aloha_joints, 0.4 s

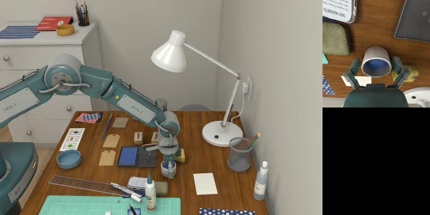R joints -11 58 74 0 49 -1, 632 118 13, 0 0 -100, -19 98 0, 70. Base. Camera 677 -728 790, -7 85 -52, 100 6 -3
[-0.187, 1.004, 1.284, 0.007, 0.849, -0.013, 1.00, 0.000, 0.000, 0.000]

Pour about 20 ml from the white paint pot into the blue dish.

[-0.188, 1.005, 1.283, 0.006, 0.852, -0.012, 0.70, 0.000, 0.000, 0.000]
